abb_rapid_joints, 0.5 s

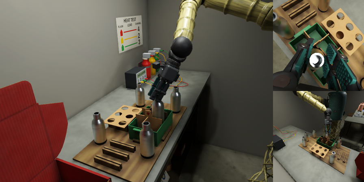R joints 117 39 52 123 65 54 82, 716 -103 207, 48 9 -87, 18 -98 -1, 30. Torso joints 701. Camera 736 672 555, 7 -92 -39, -100 -5 -6
MoveAbsJ [117.4,39.4,52.4,122.8,65.4,53.8,81.8], vmax, fine, tool0;
g_MoveTo 29.8;
Set_torso [700.7];

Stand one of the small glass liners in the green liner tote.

MoveAbsJ [113.8,38.7,51.1,122.2,60.2,52.7,84.8], vmax, fine, tool0;
g_MoveTo 21.3;
